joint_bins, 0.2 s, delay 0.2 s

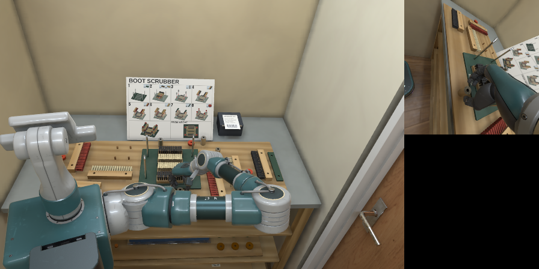R joints 73 119 -93 128 111 -40 -43, 293 -366 71, 0 1 -100, 79 61 0, 34, tips 15 22 124, 24 71 125, 6 72 125, -10 40 66, -22 39 60. Torso joints 682. Base. Camera -437 -106 996, 70 -32 -64, -36 -93 7

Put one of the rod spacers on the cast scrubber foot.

127 126 124 126 127 132 127 91 128 128 128 128 128 128 128 128 128 128 128 128 128 128 128 128 128 128 128
